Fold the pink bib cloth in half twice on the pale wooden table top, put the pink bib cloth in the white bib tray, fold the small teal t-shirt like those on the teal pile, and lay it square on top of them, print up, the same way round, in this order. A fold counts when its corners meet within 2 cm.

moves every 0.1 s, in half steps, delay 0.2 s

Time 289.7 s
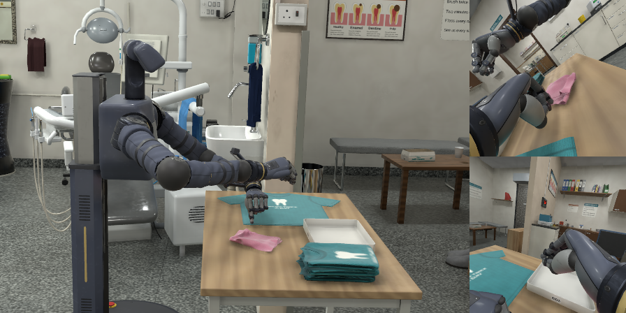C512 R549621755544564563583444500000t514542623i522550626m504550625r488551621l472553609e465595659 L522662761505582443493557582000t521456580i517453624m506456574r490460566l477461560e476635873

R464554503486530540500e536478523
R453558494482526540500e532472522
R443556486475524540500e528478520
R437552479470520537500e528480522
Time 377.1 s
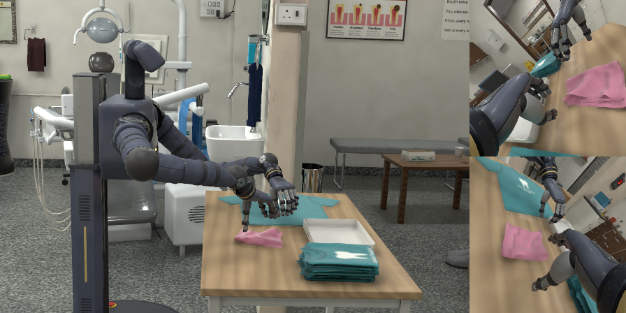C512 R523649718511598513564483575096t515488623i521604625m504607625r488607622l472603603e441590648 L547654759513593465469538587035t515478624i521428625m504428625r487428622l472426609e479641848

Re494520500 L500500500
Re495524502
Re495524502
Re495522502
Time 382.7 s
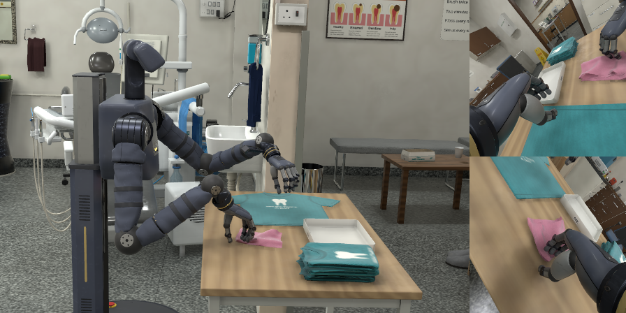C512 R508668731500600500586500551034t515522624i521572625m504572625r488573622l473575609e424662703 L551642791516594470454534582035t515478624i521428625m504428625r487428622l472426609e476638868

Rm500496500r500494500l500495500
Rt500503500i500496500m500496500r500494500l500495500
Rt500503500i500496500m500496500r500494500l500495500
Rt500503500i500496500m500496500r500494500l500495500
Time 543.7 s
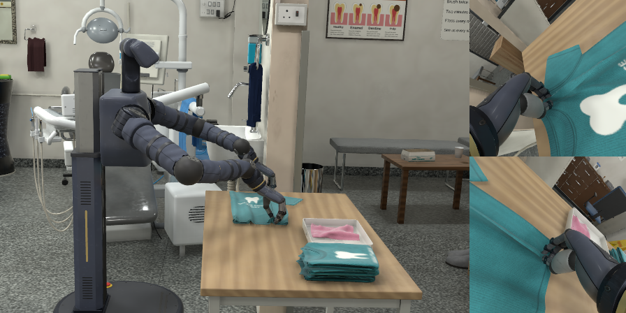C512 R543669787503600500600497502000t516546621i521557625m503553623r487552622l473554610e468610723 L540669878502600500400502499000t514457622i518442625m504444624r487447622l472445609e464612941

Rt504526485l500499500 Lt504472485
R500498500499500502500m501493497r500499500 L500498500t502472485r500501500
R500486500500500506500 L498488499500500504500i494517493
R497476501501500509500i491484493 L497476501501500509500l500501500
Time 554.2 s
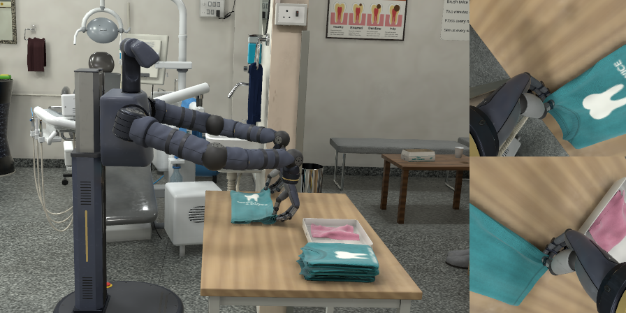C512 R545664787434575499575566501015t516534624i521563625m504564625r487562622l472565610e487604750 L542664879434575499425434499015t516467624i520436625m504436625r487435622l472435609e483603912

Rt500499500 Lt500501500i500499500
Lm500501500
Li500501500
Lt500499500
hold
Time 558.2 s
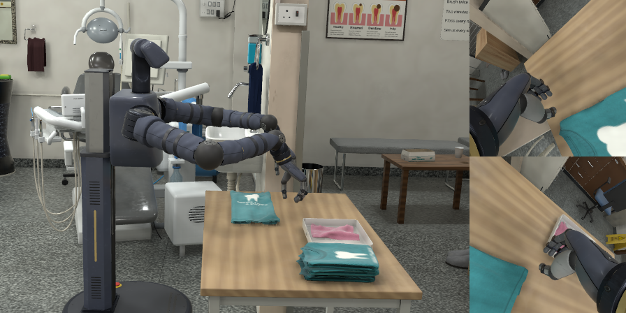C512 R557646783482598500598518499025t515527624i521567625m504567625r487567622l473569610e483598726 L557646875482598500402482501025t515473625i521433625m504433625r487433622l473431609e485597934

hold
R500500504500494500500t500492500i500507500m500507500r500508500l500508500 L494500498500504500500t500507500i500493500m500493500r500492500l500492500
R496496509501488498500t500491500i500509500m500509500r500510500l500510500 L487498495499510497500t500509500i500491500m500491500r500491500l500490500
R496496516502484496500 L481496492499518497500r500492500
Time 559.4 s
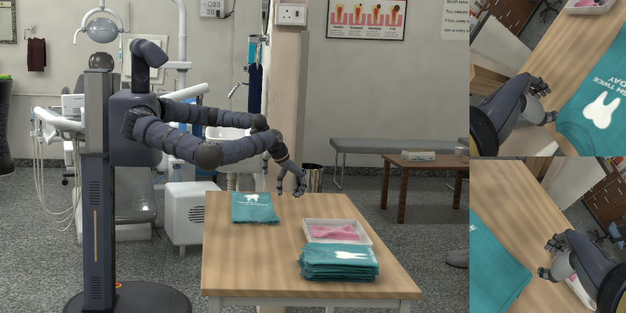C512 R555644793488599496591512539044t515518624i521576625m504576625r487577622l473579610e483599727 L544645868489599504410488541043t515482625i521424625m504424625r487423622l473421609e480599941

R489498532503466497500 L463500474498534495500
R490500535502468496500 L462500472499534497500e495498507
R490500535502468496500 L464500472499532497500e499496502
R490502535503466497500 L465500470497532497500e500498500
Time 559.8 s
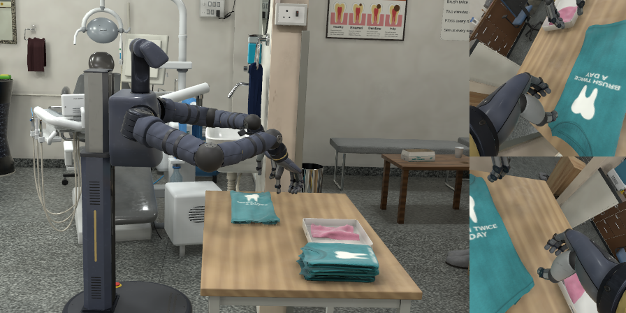C512 R553644801493600495578509562044t515518624i521576625m504576625r487577622l473579610e484600729 L536645862494600505423492563043t515482625i521424625m504424625r487423622l473421609e478599943

R488502536503466499500 L463500470496532498500e501502498
R487502538503466499500 L463502468496532500500e502508496
R487504538503466499500 L462504465496532500500
R485506542503466499500e512504522 L462506465498532499500
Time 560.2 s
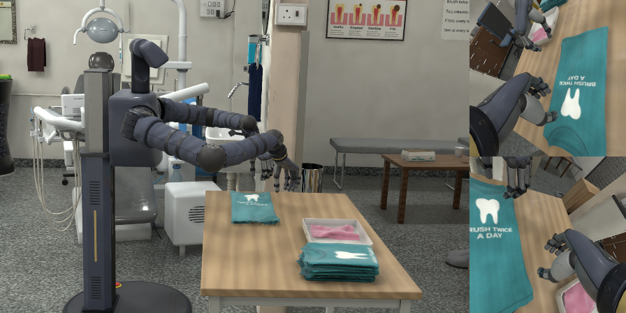C512 R550644809496600495560506580044t515518624i521576625m504576625r487577622l473579610e486602733 L529645855497600505441494580043t515482625i521424625m504424625r487423622l473421609e478600942

R485506542503466499500e514504525 L461506463498532499500
R485508542504466500500e513508527 L462508461496532498500
R483510541504468500500 L462510461496532498500
R483510543503468499500 L463510459497530501500
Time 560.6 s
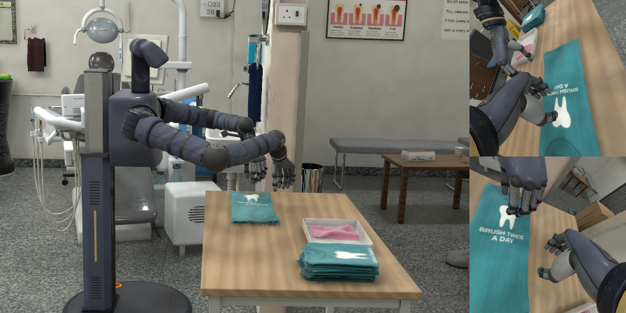C512 R547646818498600497536504593044t515518624i521576625m504576625r487577622l473579610e489603738 L520646847498600503462496593043t515482625i521424625m504424625r487423622l473421609e480602940

R482510544503466499500 L463510459497530501500
R483510541503470499500 L466510462496528498500
R486510535503474499500 L469508466496524498500
R489508526503480499500 L476506473498518499500
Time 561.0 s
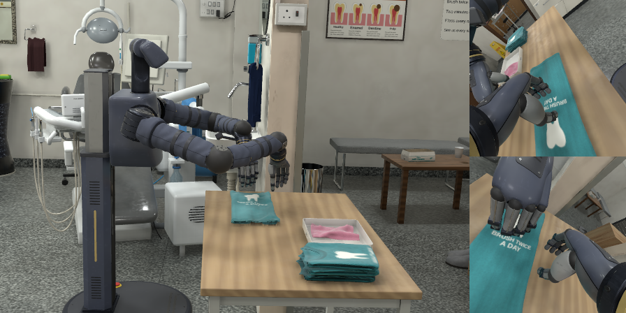C512 R543648828499600499512501599044t515518624i521576625m504576625r487577622l473579610e492606746 L512648838499600501485499599043t515482625i521424625m504424625r487423622l473421609e483605935

R492504519500488500500 L484504481500512500500
R496502509500494500500 L493502491500506500500
hold
hold
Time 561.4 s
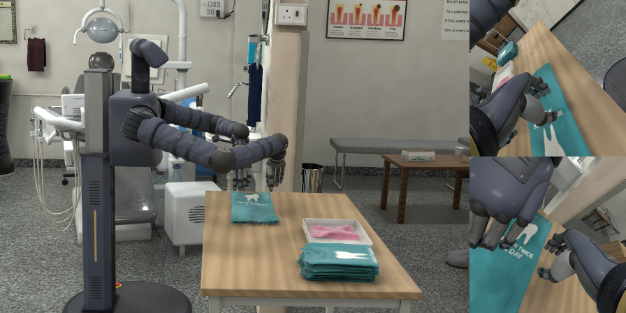C512 R541650833500600499499501600044t515518624i521576625m504576625r487577622l473579610e494607750 L507650832500600500498500600043t515482625i521424625m504424625r487423622l473421609e484606931

hold
R500508500 L500508500
R500518500 L500516500
R500528500 L500528500
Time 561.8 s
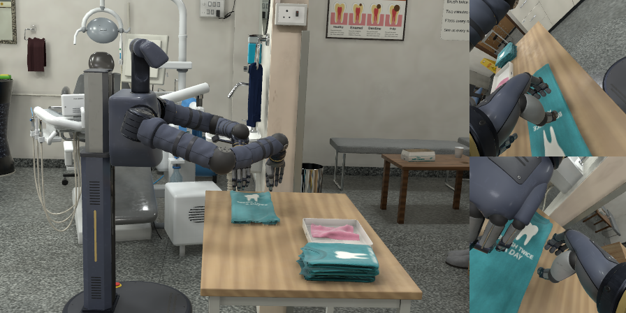C512 R541650833500600500498500600044t515518624i521576625m504576625r487577622l473579610e493607750 L507650832500600500498500600043t515482625i521424625m504424625r487423622l473421609e484607931

R500538500502500501500 L500538500498500499500
R500546500 L500546500
R500550500 L499550502
R500548500e494518504 L500548500497500501500
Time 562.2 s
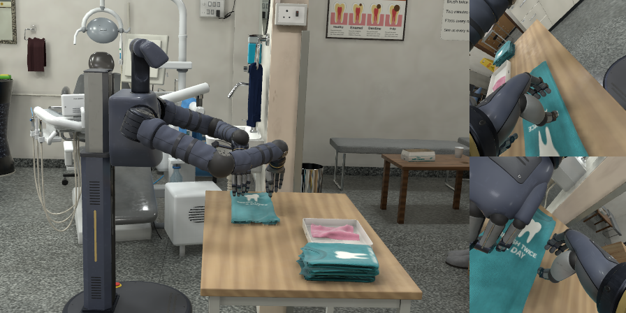C512 R541658833500600500498499600044t515518624i521576625m504576625r487577622l473579610e492611750 L508658832500600499498501600043t515482625i521424625m504424625r487423622l473421609e482611931

R500542500503500499500e496514500 L500542500
R500530500e496512500 L498530499
R498520499 L500520500
R500510500 L500510500
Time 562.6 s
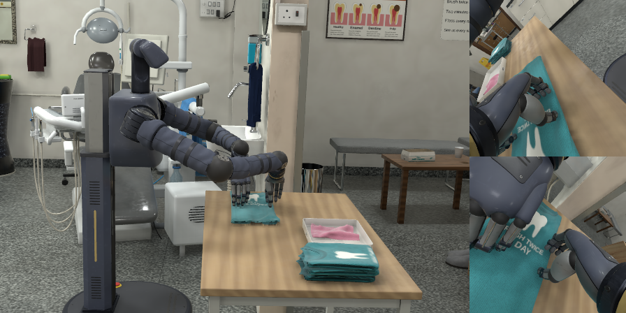C512 R541668833500600501498499600044t515518624i521576625m504576625r487577622l473579610e491615751 L508667832500600498498502600043t515482625i521424625m504424625r487423622l473421609e481615931

hold
L499506502
hold
Li500499500
Rt500505500i500496500m500496500r500495500l500498500 Lt501495500i500504500m500504500r500505500l500503500
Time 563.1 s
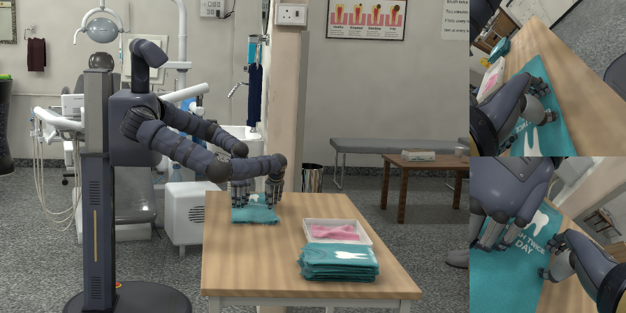C512 R541668833500600502498498600044t515517624i521576625m504576625r487577622l473579610e491615751 L508668832500600498498502600043t515482624i521424625m504424625r487423622l473421609e481616931

Rt500506500m500495500l500497500 Lt500494500m500505500l500504500
R500506500i500496500m500495500r500494500 L500506500m500505500r500505500
Rt500505500i500496500m500495500r500494500l500497500 Lt500495500i500504500m500505500r500506500l500504500
Rt500505500i500496500m500495500r500494500l500497500 Lt501495500i500504500m500505500l500504500
Ri500496500m500495500r500494500l500497500 Li500504500m500505500r500506500l500504500
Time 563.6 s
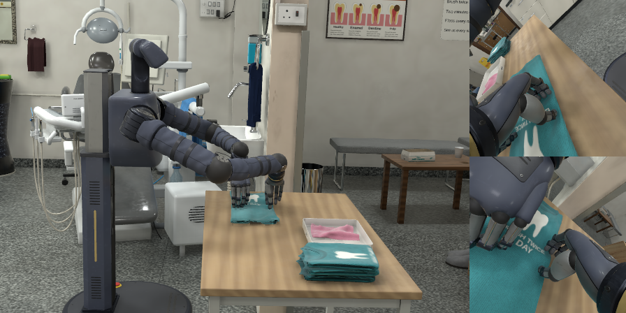C512 R541668833500600502498498600035t515521625i521572625m504571625r487570622l472576610e491615751 L508668832500600498498502600035t514478625i521428625m504429625r487429622l473426609e481616931

Rt500505500i500496500m500495500r500494500l500496500 Lt501495500i500504500m500505500r500506500l500504500
Rt500505500i500496500m500495500r500494500l500496500 Lt500494500i500504500m500505500r500506500l500505500
Rt500506500i500495500m500495500r500494500l500496500 Li500504500m500505500r500506500l500505500
Rt500506500i500495500m500495500r500494500l500495500 Lt500494500i500504500m500505500r500506500l500505500
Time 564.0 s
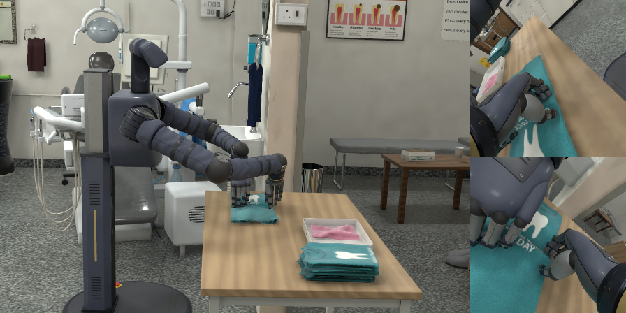C512 R541668833500600502498498600026t515525625i521568625m504565625r487563622l472571610e491615751 L508668832500600498498502600026t515475625i521433625m504435626r487437622l472431609e481616931

Rt500506500i500495500m500495500r500494500l500495500 Lt501493499i500504500m500506499r500506500l500506500
Rt500506500i500495500m500494500r500494500l500494500 Lt501493499i500504500m500506499r500506500l500506500
Rt500507500i500495500m500494500r500494500l500494499 Lt501493499i500504500m500505499r500506500l500506500
Rt500507500i500495500m500494500r500494500l500494499 Li500505500m500505500r500506500l500506500
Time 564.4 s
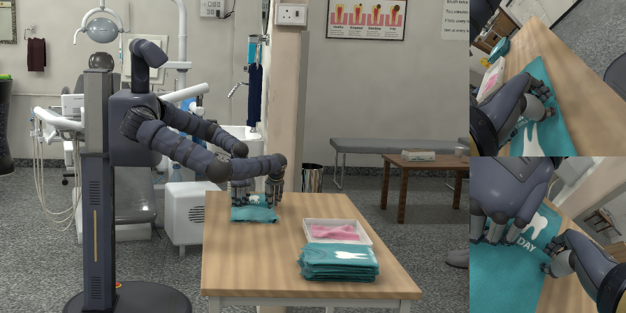C512 R541668833500600502498498600015t515530625i521562625m504559626r487555622l472565610e491615751 L508668832500600498498502600016t515470625i521438625m504441625r487444622l472438610e481616931

Rt500508499i500494500m500494499r500494499l500494500 Lt500494500i500505500m500504500r500506499l500506500
Rt500509499i500494500m500493499r500495499 Li500506500m500505500r500506499l500506500
Rt500504498i500493499m500493499l501495500 Lt500499500i500506500m500505500l500506500
Ri500492499m500494499l501494500 Li500507500m500506500l501506500
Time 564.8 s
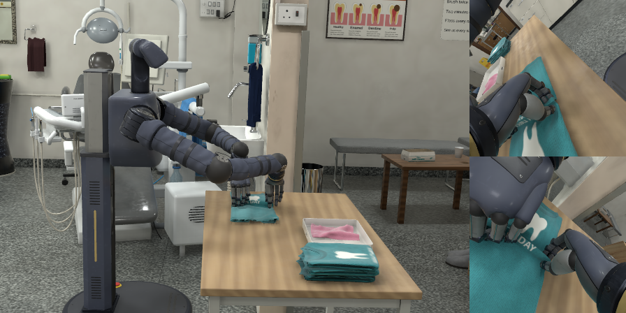C512 R541668833500600502498498600006t515534626i521557626m504553626r487548621l472558609e491615751 L508668832500600498498502600010t514468625i521442626m504444626r487450622l472445610e481616931

Ri500492499l500494500 Li500508499m500506499
Rt501504499i500493498l500495500 Li500509498m500507499
Rt501510498m501496498l500496500 Lt502487497m500503498
Rt503524492i499488495m501493496 Lt503473491i499513495m501506497
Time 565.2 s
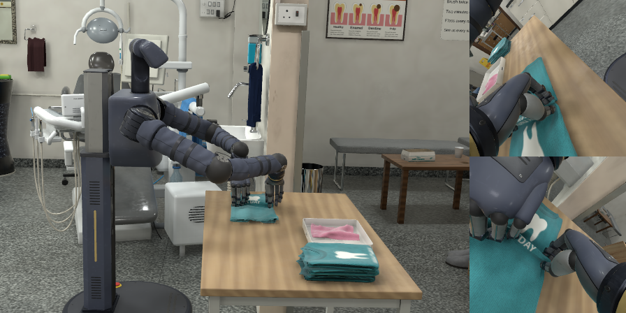C512 R541668833500600502498498600004t515532625i521552626m503550626r487547621l472551609e491615751 L508668832500600498498502600006t514470625i521448626m504449626r487453622l473451610e481616931

Rt505538483i498483491m501489494 Lt505461483i498519491m501509494
Rt505542480i497480490m501487493 Lt506460481i498521490m501511494
hold
Rt505538481
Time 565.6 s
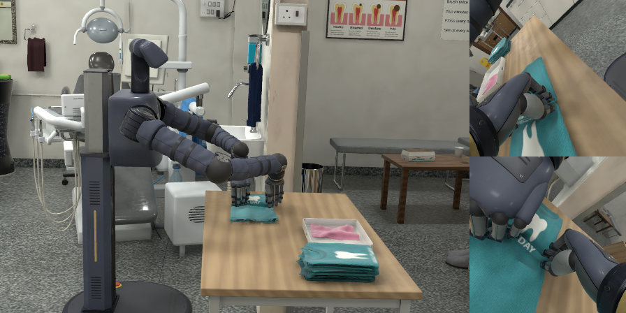C512 R541668833500600502498498600000t515536625i521552626m502547625r487547621l472549610e491615751 L508668832500600498498502600001t514465625i521449626m503449626r487452622l473451610e481616931

Lt506461480i498522489m502512494
hold
hold
Lt505461481
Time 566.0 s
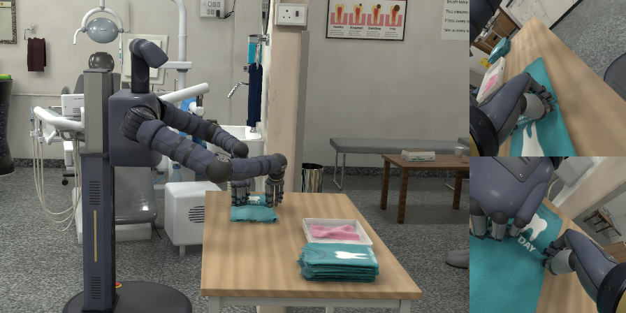C512 R541668833500600502498498600000t516536625i522553626m505549626r487547621l472549609e491615751 L508668832500600498498502600001t515465625i521448626m507449626r487453622l473451610e481616931

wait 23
R499502497 L497502501
R499494497 L497494501
R500484500 L497484501
R500472500 L499472502e507480505
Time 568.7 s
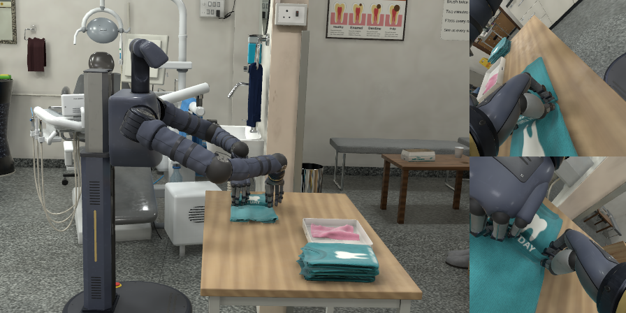C512 R541668833500600502498498600000t516537625i522553626m505549626r487547621l472549609e491615751 L508667832500600498498502600001t515464625i522448626m508449626r487452622l473451610e481615931

R500464500 L500464500
R500460500 L500462500
R500460500 L500460500
R500460500 L500460500
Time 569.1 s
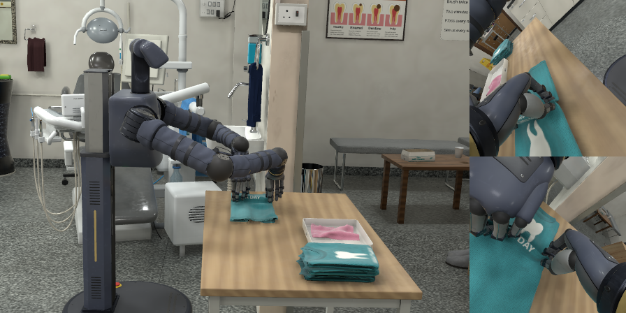C512 R541661833500600502498498600000t516537625i522553626m505549626r487547621l472549609e492612750 L508660833500600498498502600001t515464625i522448626m508449626r487453622l473451610e482611932

R498462499 L500462500
R499468497 L498468499
R501478498 L498478499
R500486500 L500484500
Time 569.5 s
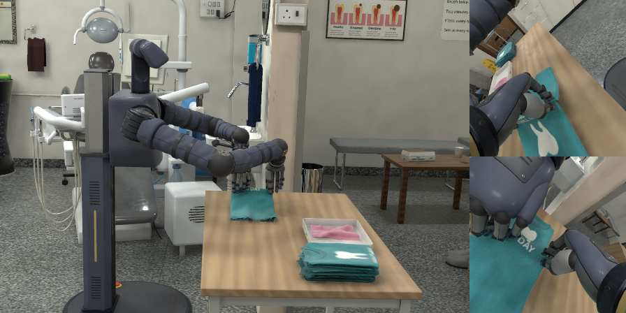C512 R541652833500600502498498600000t516537625i522553626m505549626r487547621l472549609e493609749 L507652833500600498498502600001t515464625i522448626m508449626r487453622l473451610e483608932

R499492502
L500498500
hold
hold
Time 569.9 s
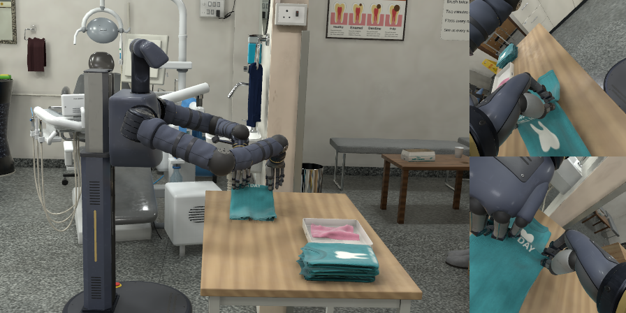C512 R541650833500600502498498600000t516537625i522553626m505549626r487547621l472549609e493608749 L508650833500600498498502600001t515464625i522448626m508449626r487453622l473451610e484607932

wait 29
R500498500 L500498500
R500486500 L500486500
R500472500498500499500 L500472500
R500466500 L498468499
R500466500e506478500 L498468499503500499500
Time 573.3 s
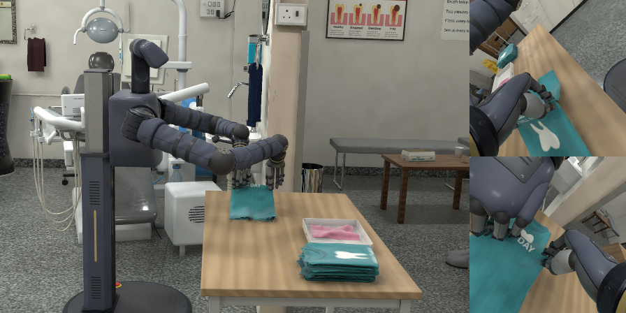C512 R541648833500600502498498600000t515537625i522553626m505549626r487547621l472549609e493607749 L508648832500600498498502600001t515464625i522448626m508449626r487453622l473451610e484606932

R500468500e506478500 L500466500
R501466498497500501500 L500466500
R500466500 L500468500
R499468502 L498470499502500501500
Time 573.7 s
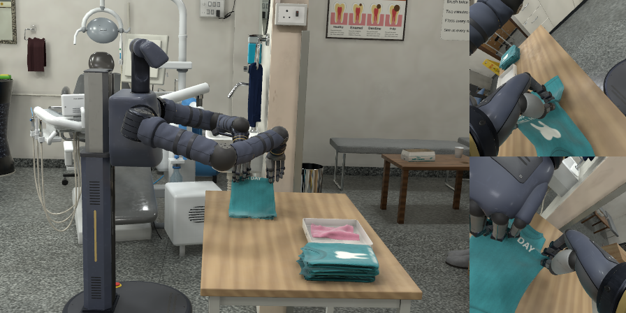C512 R541641833500600501498500600000t515537625i522553626m505549626r487547621l472549609e495602749 L508641833500600499498501600001t515464625i522448626m508449626r487453622l473451610e485602932

R500482500 L500480500
hold
R500500500 L500500500
hold
